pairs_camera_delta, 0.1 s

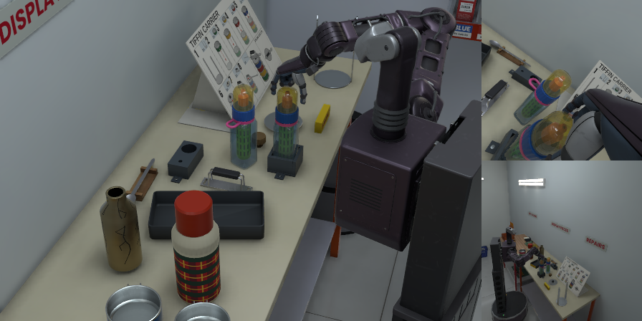R 118 -160 1816, 0 80 60, -85 -31 42, 46, tips 12 0 105, 12 81 105, 5 37 54, -8 36 48, -18 35 44. Base. Camera 2030, -1 -80 -60

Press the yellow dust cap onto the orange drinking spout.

position x=-1 y=-25 z=-18 rotation rx=-0.1 ry=+0.0 rz=+0.0 grip=+8 thumb thumb_x=+1 thumb_y=-7 thumb_z=+0 index index_x=+0 index_y=+3 index_z=+0 middle middle_x=+0 middle_y=+0 middle_z=+7 ring ring_x=+0 ring_y=-2 ring_z=+5 little little_x=+1 little_y=-2 little_z=+4 | base forward=+0 left=+0 turn_left=+0.0
